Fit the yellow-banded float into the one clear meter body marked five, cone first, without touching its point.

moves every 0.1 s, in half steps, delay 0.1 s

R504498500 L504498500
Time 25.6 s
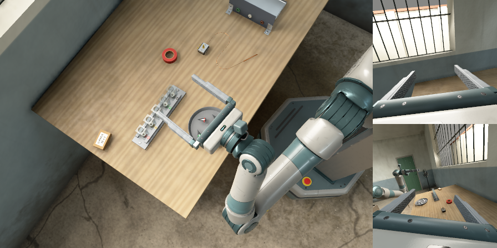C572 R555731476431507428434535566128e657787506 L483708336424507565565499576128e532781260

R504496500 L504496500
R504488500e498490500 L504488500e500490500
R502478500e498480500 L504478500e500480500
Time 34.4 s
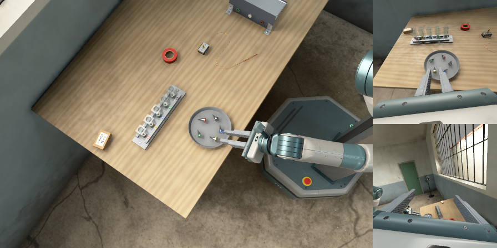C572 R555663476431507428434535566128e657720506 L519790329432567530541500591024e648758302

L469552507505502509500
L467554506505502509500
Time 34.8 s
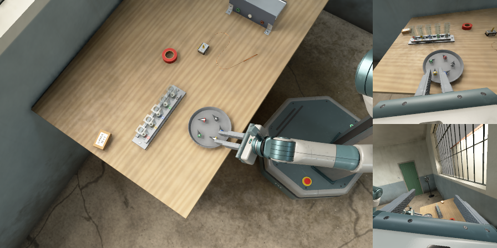C572 R555663476431507428434535566128e657720506 L513799330430563532542500591024e645759303

L485528504
L490520503
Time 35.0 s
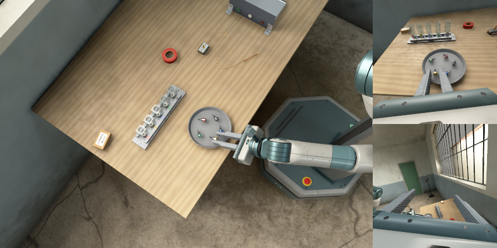C572 R555663476431507428434535566128e657720506 L512802331429563533542500591024e644760303

L494512501
L498506500
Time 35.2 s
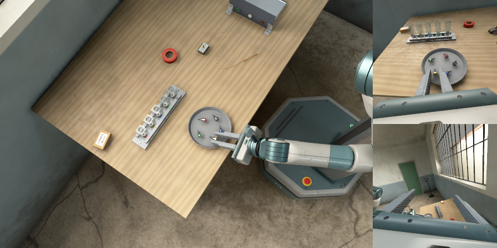C572 R555663476431507428434535566128e657720506 L511803331429563533542500591024e643760303

L500502498
hold
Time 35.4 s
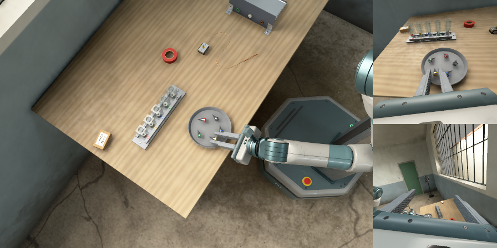C572 R555663476431507428434535566128e657720506 L511803331429563533542500591024e643760303

L500500498500500500476
hold
hold
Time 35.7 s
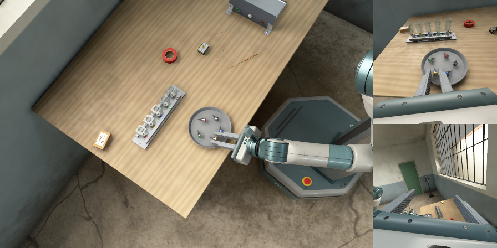C572 R555663476431507428434535566128e657720506 L511803331429563532542500591017e643760303

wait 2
L500498498
L500490498
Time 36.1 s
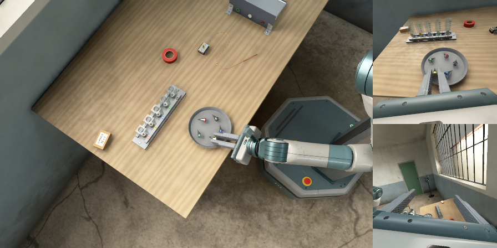C572 R555663476431507428434535566128e657720506 L511803331429563532542500591016e643760303

L500480498
L498462500
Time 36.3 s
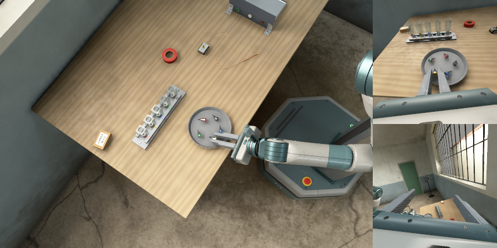C572 R555663476431507428434535566128e657720506 L511802331429563532542500591016e643760303

L495444506
L493436507
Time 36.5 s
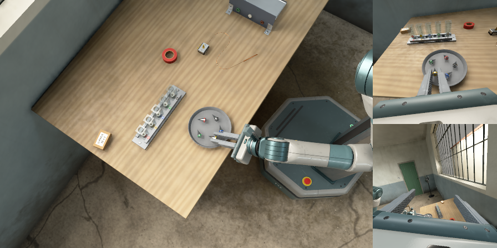C572 R555663476431507428434535566128e657720506 L510799331429563532542500591016e643760304

L495442508
L496458504
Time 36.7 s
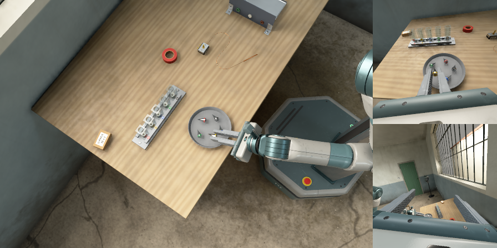C572 R555663476431507428434535566128e657720506 L510793332430563532542500591016e642761304

hold
hold
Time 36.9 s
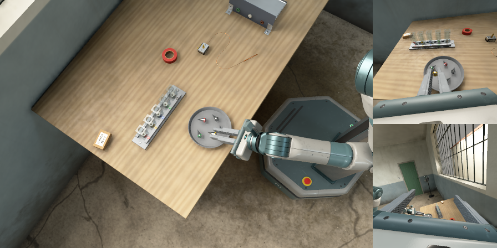C572 R555663477431507428434535566128e657720506 L510791333429563532542500591016e641761304

L500496498
hold
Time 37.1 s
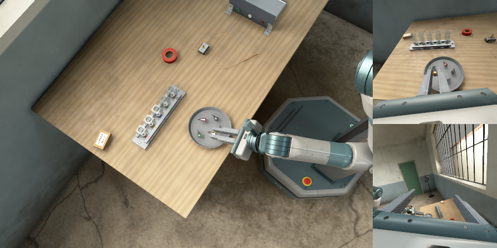C572 R555663476431507427434535566128e657720506 L510790332429563532542500591016e641761304

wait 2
L498492502496506500500
L495486506490512499500
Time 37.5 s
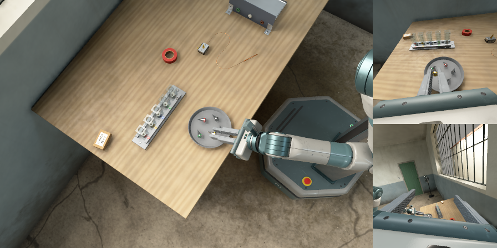C572 R555663476431507427434535566128e657720506 L510790333430563533542501591016e641761304

L493478509482520498500
L490474513478526498500
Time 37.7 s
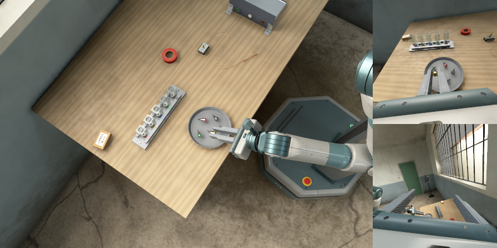C572 R555663476431507428434535566128e657720506 L509789333431565533547504588016e638762301

L486468519472532497500
L481466522470536497500
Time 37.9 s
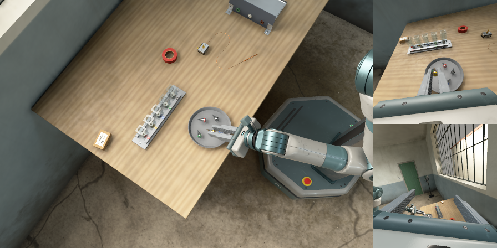C572 R555663476431507428434535566128e657720506 L508786335435568534554510584016e633762297

L479466524468538498500
L479468526468538498500
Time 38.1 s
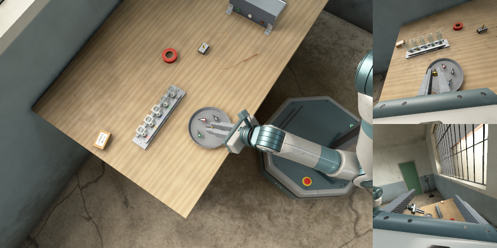C572 R555663476431507428434535566128e657720506 L506784337439571534562517576016e625763292

L477472526468538496500
L477472528468538496500
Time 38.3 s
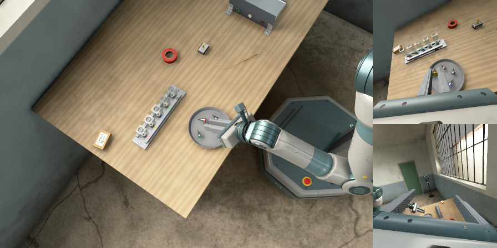C572 R555663476431507428434535566128e657720506 L504781339443575534570523567016e616763287

L477474530468538496500
L477476530468538496500
